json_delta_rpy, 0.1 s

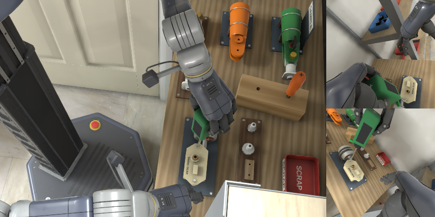R 420 -108 998, 0 0 -100, 70 71 0, 96, tips 15 -12 123, 24 105 124, 6 106 125, -10 40 66, -21 39 60. L 408 85 1066, 0 0 -100, -91 42 0, 36, tips 14 -22 124, 20 -73 125, 4 -74 126, -13 -68 122, -28 -69 109. Base. Camera 484 -277 1935, -18 36 -91, 89 46 1

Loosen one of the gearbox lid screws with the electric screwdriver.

{"left": {"position": {"x": 0.4, "y": 0.4, "z": -2.9}, "grip": 0.22}}
